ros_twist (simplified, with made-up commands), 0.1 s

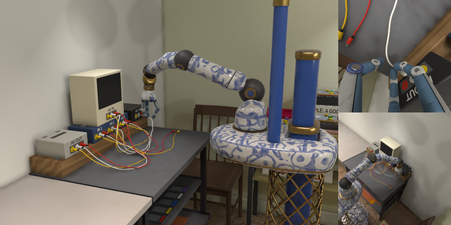R 661 -169 98, 9 1 -100, 99 13 9, 17, tips 0 -34 147, 8 2 145, -8 2 145. Base. Camera -210 1569 608, 38 -89 -25, -92 -39 -2

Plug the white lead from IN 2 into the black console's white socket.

twist: {linear: {x: 0.027, y: 0.003, z: -0.003}, angular: {x: 0.00, y: 0.00, z: 0.00}}
gripper: {position: 0.002}
thumb: {thumb_x: 0.000, thumb_y: 0.000, thumb_z: 0.000}
index: {index_x: 0.000, index_y: 0.000, index_z: 0.000}
middle: {middle_x: 0.000, middle_y: 0.000, middle_z: 0.000}
cmd_vel: {linear: {x: 0.000, y: 0.000}, angular: {z: 0.00}}
